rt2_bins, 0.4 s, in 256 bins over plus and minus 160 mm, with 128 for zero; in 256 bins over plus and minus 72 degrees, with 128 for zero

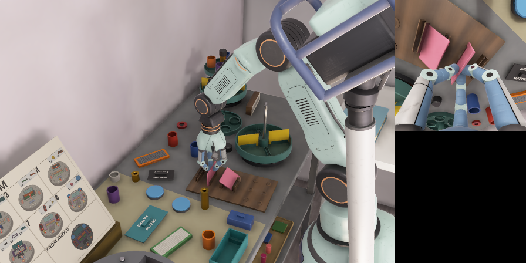R 380 -143 57, 0 0 -100, 100 -6 0, 2, tips 0 -10 147, 7 5 146, -6 5 146. Base. Camera -8 947 1025, 30 -76 -58, -94 -35 -3

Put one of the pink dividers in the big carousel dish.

0 128 128 141 128 128 128 255 128 128 128 129 128 128 128 128 128 128 128 128
